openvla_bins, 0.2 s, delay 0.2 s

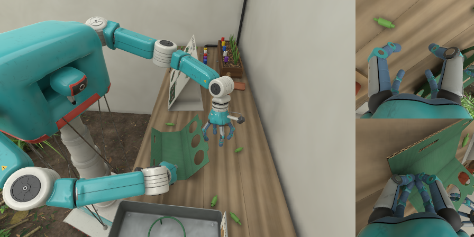R -32 203 744, 14 16 98, 80 -60 -1, 5, tips 0 -9 123, 9 0 123, 0 10 124, -9 0 123. L 163 77 795, 3 89 45, 8 44 -89, 75, tips 0 44 123, 44 0 123, 0 -44 123, -44 0 123. Camera 656, -1 -76 -65

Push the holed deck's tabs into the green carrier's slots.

128 128 128 128 128 128 27 128 128 128 128 128 128 128 128 128 128 128 128 110 125 123 138 122 138 151 128 128 128 128 128 128 128 128 128 128 128 128
